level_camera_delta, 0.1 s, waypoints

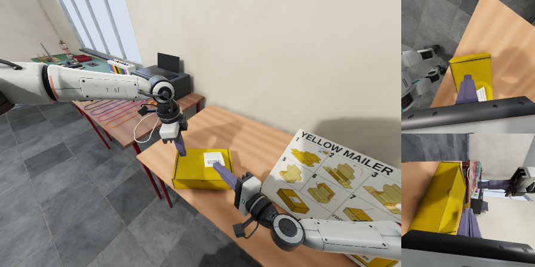R 62 430 289, -53 20 83, -6 -98 19, 0. L -70 408 338, 13 99 -1, 3 1 100, 0. Base. Camera 575, 0 67 74, 100 0 0

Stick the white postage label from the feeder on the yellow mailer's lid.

R480505517501506500501 L537502543501502500501 B499500500
